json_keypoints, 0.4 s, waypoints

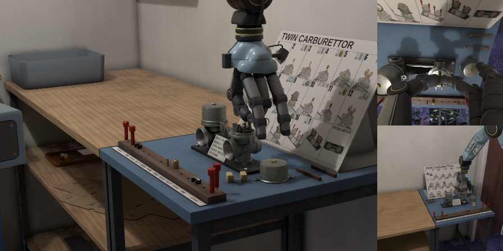R 760 35 906, 0 0 -100, -19 -98 0, 0, tips 0 -13 159, 30 92 177, 0 9 161, -30 92 177. Base. Camera -172 -953 1232, 59 77 -24, 79 -62 -3
{"arm": {"points": [760.3, 34.8, 1026.1, 762.0, 44.8, 906.1, 758.1, 25.1, 906.1], "thumb": [0.0, -13.0, 159.4], "index": [30.3, 92.0, 177.3], "middle": [0.0, 9.3, 161.4], "ring": [-30.3, 91.9, 177.0]}, "base": [0.0, 0.0, 0.000]}

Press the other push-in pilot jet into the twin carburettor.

{"arm": {"points": [760.2, 34.9, 1029.5, 762.1, 44.9, 909.5, 758.2, 25.2, 909.5], "thumb": [0.0, -10.0, 156.3], "index": [30.3, 100.3, 173.9], "middle": [0.0, 4.4, 157.6], "ring": [-30.3, 101.1, 173.8]}, "base": [-0.1, 0.0, 0.000]}
